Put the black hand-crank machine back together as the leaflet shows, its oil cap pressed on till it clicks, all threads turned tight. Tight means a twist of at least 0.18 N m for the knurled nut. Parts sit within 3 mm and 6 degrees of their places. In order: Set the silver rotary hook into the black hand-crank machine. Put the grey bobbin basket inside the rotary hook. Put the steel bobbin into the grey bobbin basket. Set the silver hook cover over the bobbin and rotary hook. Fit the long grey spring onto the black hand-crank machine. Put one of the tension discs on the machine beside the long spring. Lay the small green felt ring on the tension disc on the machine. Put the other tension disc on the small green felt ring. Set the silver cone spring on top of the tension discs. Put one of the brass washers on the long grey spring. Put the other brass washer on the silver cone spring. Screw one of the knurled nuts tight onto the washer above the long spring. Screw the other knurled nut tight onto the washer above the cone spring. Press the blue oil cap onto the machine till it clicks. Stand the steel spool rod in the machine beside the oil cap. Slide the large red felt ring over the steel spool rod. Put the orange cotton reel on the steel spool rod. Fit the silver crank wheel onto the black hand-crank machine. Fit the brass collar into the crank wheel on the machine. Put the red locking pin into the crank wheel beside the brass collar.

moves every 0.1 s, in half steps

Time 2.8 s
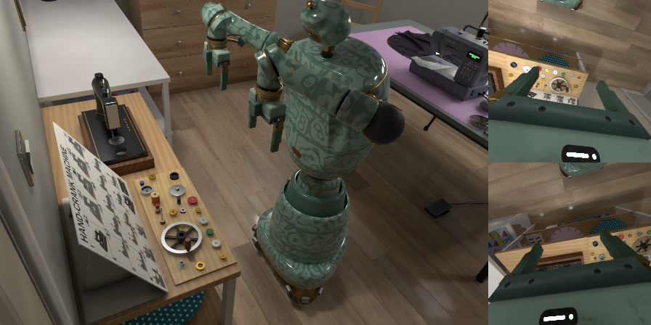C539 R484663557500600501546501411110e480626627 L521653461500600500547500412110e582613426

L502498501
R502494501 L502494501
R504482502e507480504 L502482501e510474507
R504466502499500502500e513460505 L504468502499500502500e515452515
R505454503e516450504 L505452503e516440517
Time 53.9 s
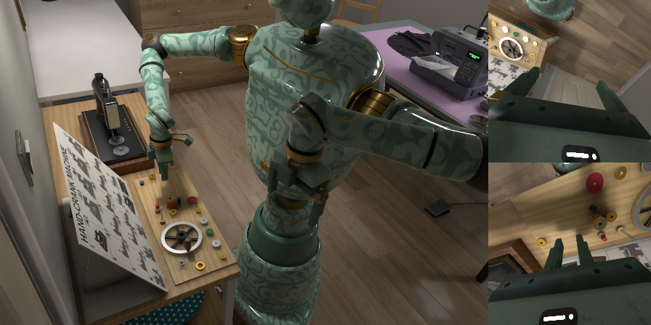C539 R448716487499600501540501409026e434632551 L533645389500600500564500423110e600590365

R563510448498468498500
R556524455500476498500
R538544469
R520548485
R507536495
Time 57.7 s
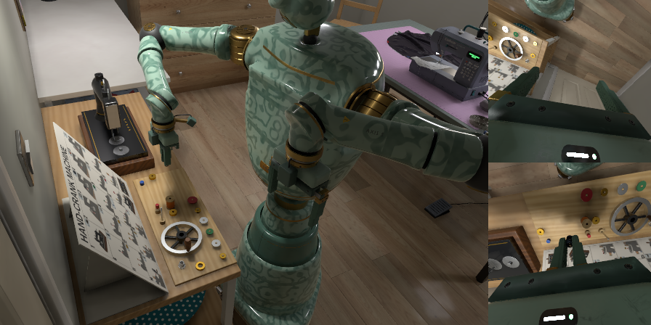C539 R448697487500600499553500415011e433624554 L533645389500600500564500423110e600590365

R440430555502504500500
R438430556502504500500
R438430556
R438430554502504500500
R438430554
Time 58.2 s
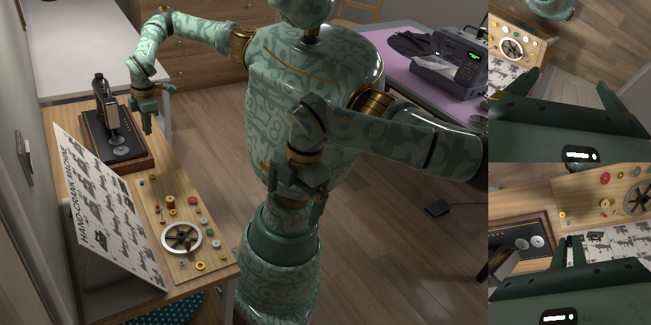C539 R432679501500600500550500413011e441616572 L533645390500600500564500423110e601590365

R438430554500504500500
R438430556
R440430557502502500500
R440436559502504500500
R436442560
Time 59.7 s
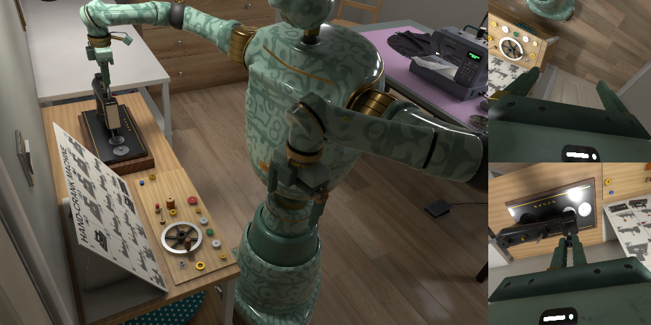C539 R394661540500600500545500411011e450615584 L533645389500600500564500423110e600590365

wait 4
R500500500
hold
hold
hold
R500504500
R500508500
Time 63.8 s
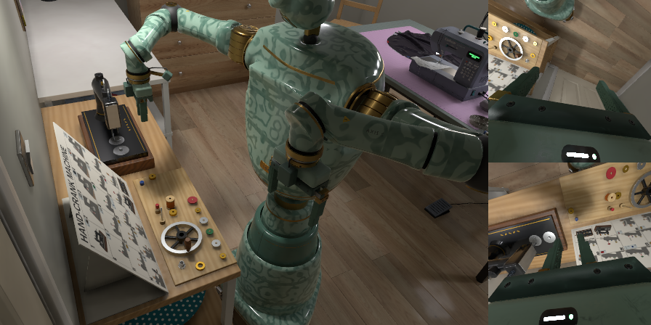C539 R431674506499600501544501410030e445615578 L533645389500600500564500423110e600590365

R567558436e466508451
R567558434498500500503e462512436
R567558436
R567558436
R567558434498502498500
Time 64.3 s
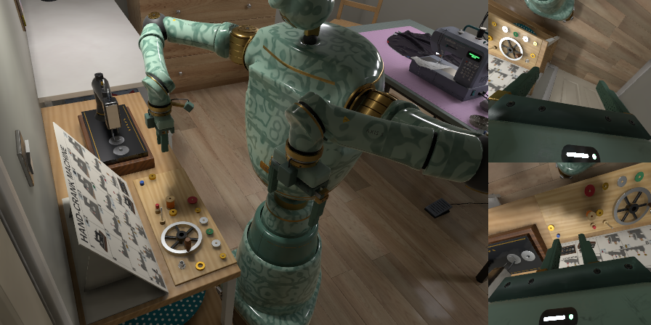C539 R449689489499600501544501410034e435618560 L533645389500600500564500423110e600590365

R567560434498502498503
R567558436
R567558436
R567558436
R567560436
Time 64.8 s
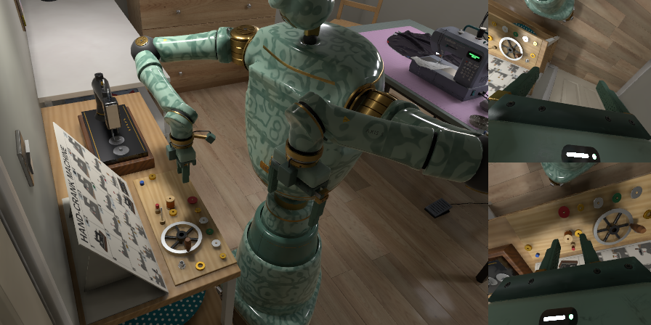C539 R466705472499600501543501410037e430627534 L533645389500600500564500423110e600590365

R567560436
R565560436498500498503
R558568443
R548574454
R532572472
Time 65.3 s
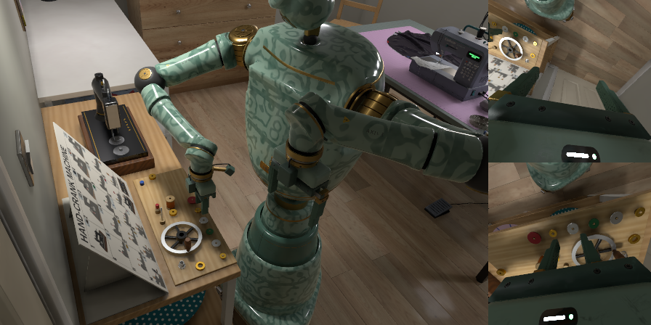C539 R481722458500600500543500410040e436642511 L533645389500600500564500423110e600590365

R514562488
R504544497
R502524500
R500512500
R500506500
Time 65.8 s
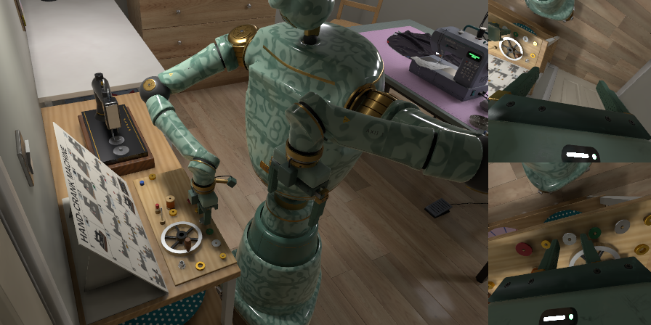C539 R482731457500600500544500410040e440649510 L533645389500600500564500423110e600590365

hold
R500500500
hold
R500500500
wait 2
R500506502
R498512502
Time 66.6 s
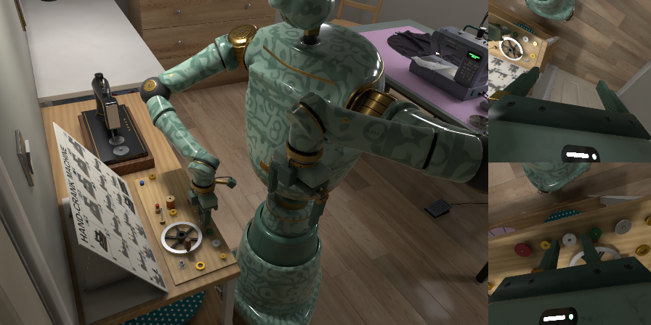C539 R481732457500600500544500410040e440649510 L533645389500600500564500423110e600590365

R498512502
R500508500
R502504500
hold
R500500500
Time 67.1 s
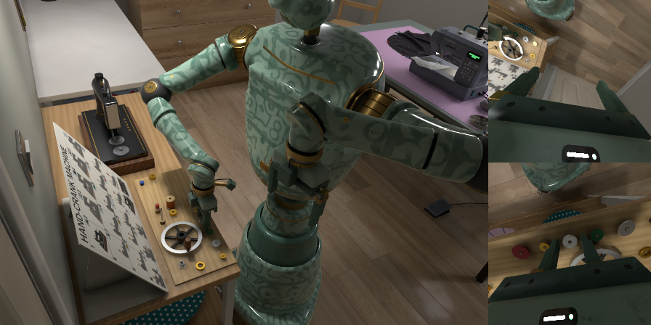C539 R481734457500600500544500410040e440650510 L533645389500600500564500423110e600590365

R500500500500502500478
hold
hold
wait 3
R500486502
R500470502
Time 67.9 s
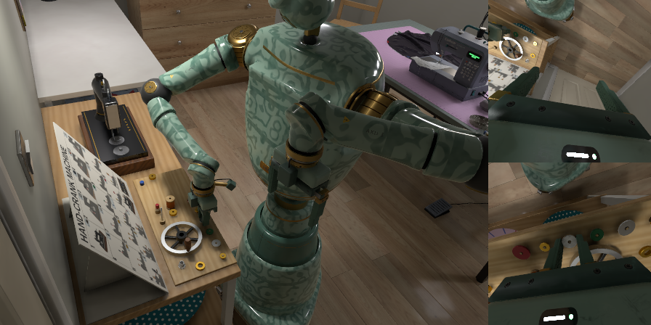C539 R481733457500600500543500410027e440650510 L533645389500600500564500423110e600590365

R500444500
R498422502
R488408515502498500500
R472408531
R451420548
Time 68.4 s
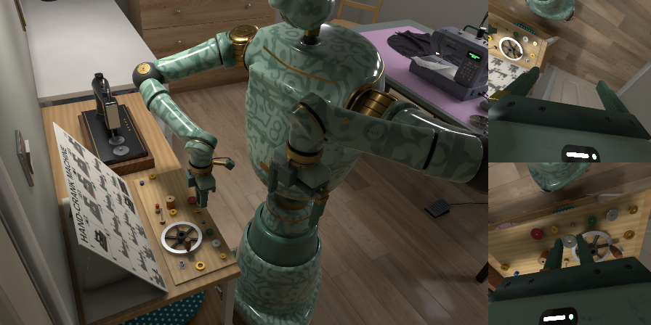C539 R479715459500600500544500410027e434637514 L533645389500600500564500423110e600590365

R438436558
R431442565500500500500
R431444565
R431444565
R429444565502500502500
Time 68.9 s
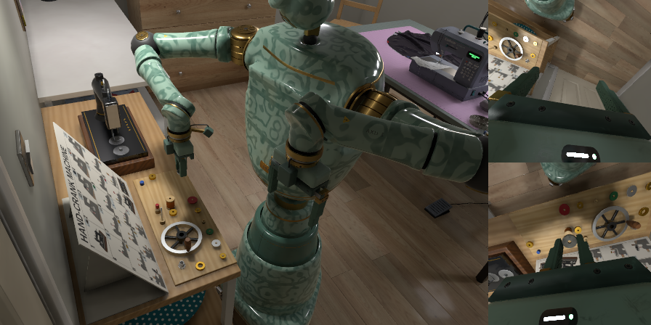C539 R461697476500600499543499410027e430624540 L533645389500600500564500423110e600591365

R429444567
R429446567
R429444565502498500500
R429444565
R431444567
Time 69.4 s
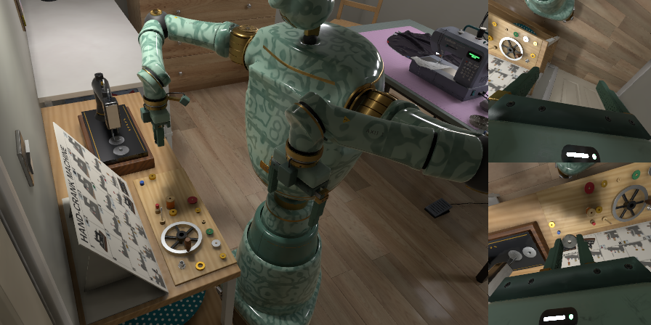C539 R442682493500600500544500410027e437616564 L533645389500600500564500423110e600590365

R431444567
R431444567
R429446567
R429448567
R428452571502500502500
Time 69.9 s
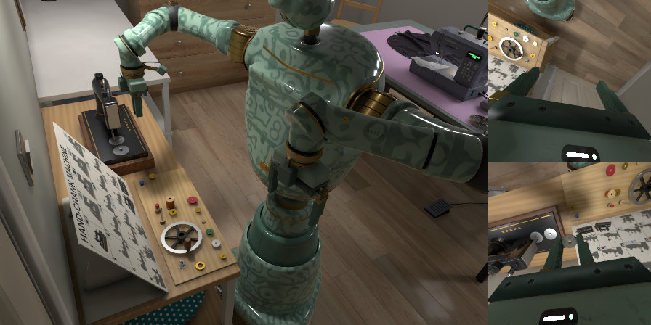C539 R424668510501600500544499410027e446614579 L533645389500600500564500423110e600590365

R429458575
R429464579
R429472581
R430480584
R432488588
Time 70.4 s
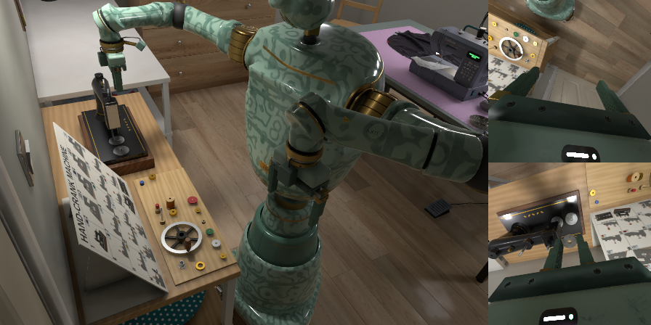C539 R405659531500600500544500410027e451615585 L533645389500600500564500423110e600590365

R434494588
R434498590
R436502586
R446512572502498502500
R461522551
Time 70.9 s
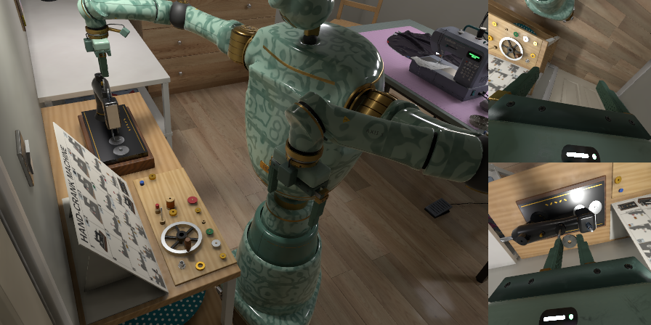C539 R389659552501600500545499411027e452615586 L533645390500600500564500423110e600590365

R478524529
R492522511
R500514502
R500508500
hold
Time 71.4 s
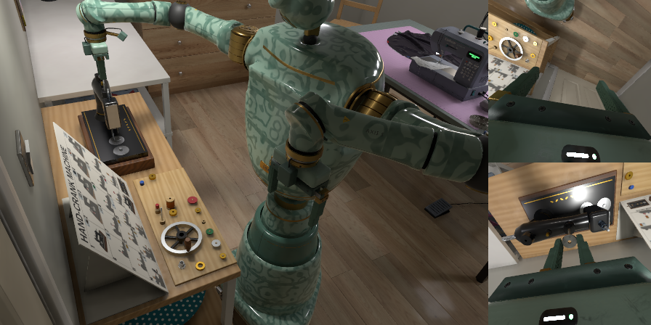C539 R386664556500600500545500411027e452615586 L533645389500600500564500423110e600590365

hold
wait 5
R502502502
R504506503
R504510503
R502512500
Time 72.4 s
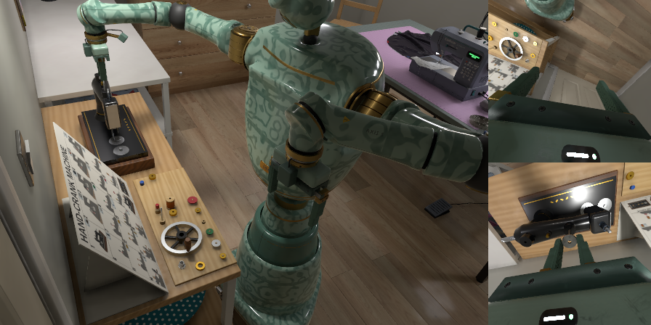C539 R386666556500600500545500411027e452615586 L533645389500600500564500423110e600590365

R500516500
R500522500
R500534500
R500542500
R500536500
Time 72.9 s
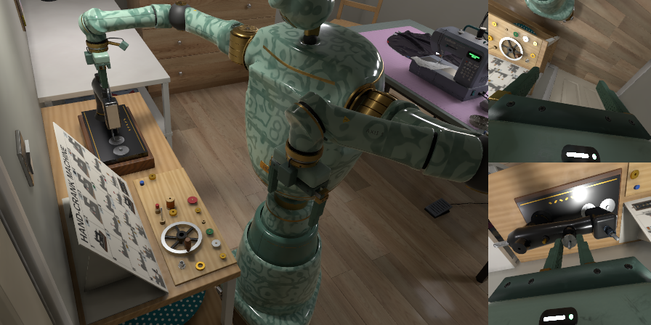C539 R386673556500600500545500411027e452616586 L533645389500600500564500423110e600590365

R502526502
R502514500
R502508500
hold
hold
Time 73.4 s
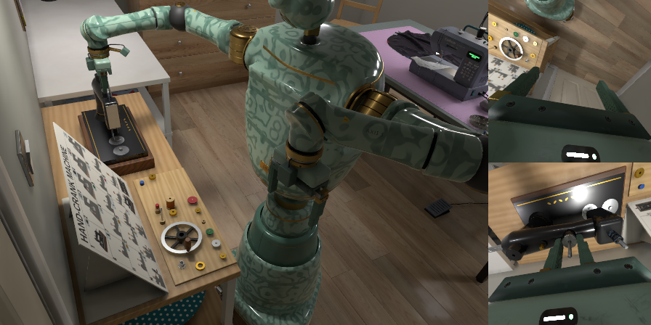C539 R386678556500600500545500411027e452617586 L533645389500600500564500423110e600590365

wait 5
R502498500500500500510
R502498500500500500508
hold
hold
R500492500
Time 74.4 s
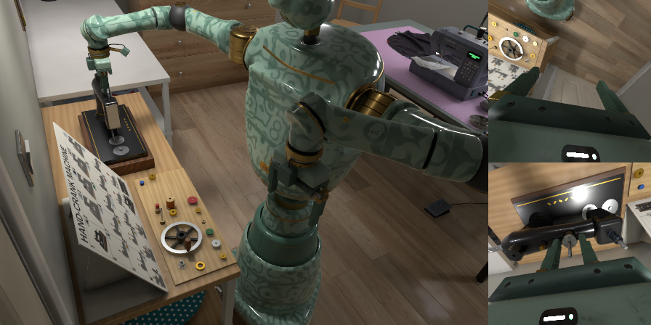C539 R387677556500600500545500411035e452617586 L533645389500600500564500423110e600590365

R500480502
R502456502500500500506
R504428501
R516424484
R538446455
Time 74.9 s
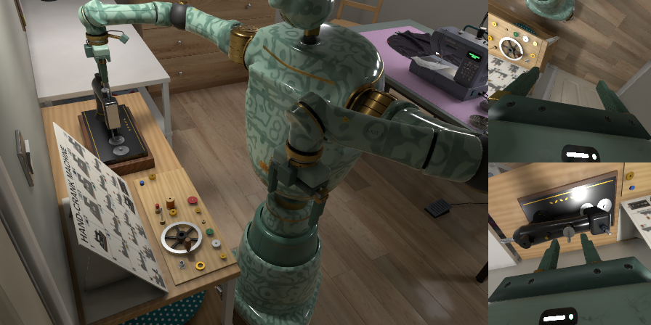C539 R388664555500600500545500411041e453615587 L533645390500600500564500423110e600590365

R558470431
R569488420
R574496417
R574502415
R574508415498500498500
